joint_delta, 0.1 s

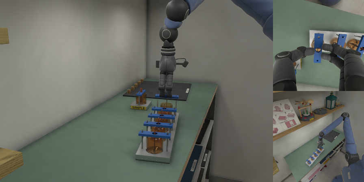R joints 6 125 -16 131 -60 20 81, 444 -580 109, -1 0 -100, 66 75 0, 18, tips 0 -22 158, 15 18 160, -15 18 160. Torso joints 530. Base. Camera 1081 323 415, -46 -85 -25, -88 47 0

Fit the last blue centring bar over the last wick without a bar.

R497495498500501493498485t500505497i500495497m500495498 B500500500
